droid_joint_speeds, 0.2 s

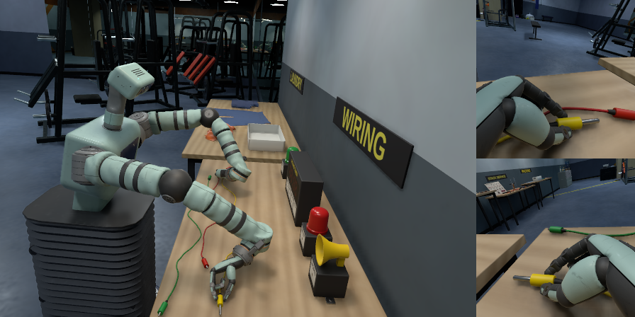R joints 103 45 -132 54 -127 135 -12, 539 -465 12, 1 -83 -56, -100 -1 0, 1, tips 11 29 104, 17 49 105, 5 37 55. L joints 113 38 -129 80 -114 134 14, 482 306 12, 7 81 -58, 100 -9 0, 2, tips 11 -27 104, 16 -47 106, 5 -37 55. Torso joints 154. Base. Camera 580 -1120 652, -2 93 -36, 100 4 6

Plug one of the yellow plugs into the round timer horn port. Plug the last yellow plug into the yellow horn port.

[0.29, 0.28, 0.04, 0.57, -0.08, -0.12, 0.18, 1.00, 0.006, -0.003, 0.001, 0.000, 0.000, 0.000, 0.000, 0.000, 0.000, 0.27, 0.18, 0.05, 0.41, -0.07, -0.09, 0.07, 1.00, 0.000, 0.000, 0.000, 0.000, 0.000, 0.000, 0.000, 0.000, 0.000, 0.000, 0.000, 0.000, 0.00]
